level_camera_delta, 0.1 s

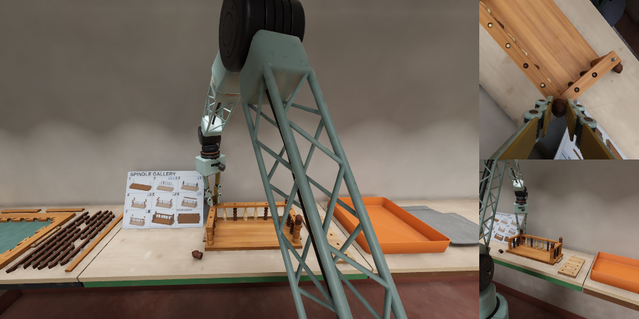R -135 479 706, 0 100 0, -73 0 -68, 27. Base. Head -21 20. Camera 1482, 0 34 94, 100 0 0

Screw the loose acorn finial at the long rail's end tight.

R499499501500511500513 B500500500
